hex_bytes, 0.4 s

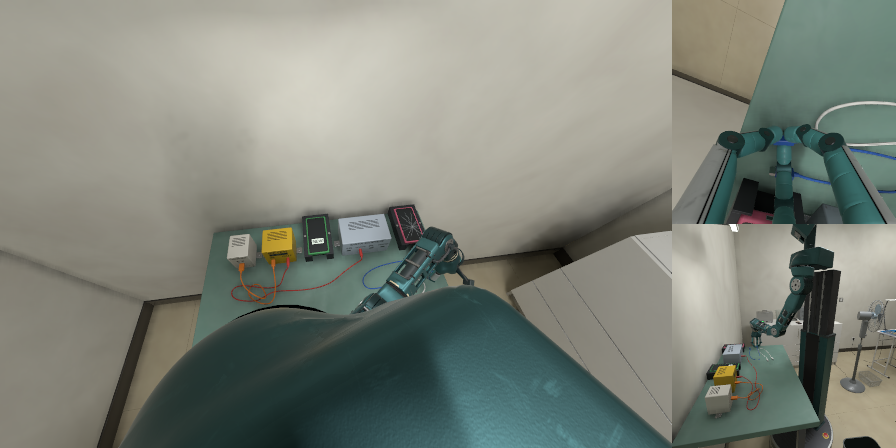R 339 759 288, -1 100 -1, -100 -1 -2, 7, tips 0 -11 151, 8 5 151, -13 8 152. Base. Head -38 57. Camera 783, 0 84 54, 100 0 0

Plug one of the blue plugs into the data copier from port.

8F36FA8348147F3498FFF800800800800800800800800800800800800800800
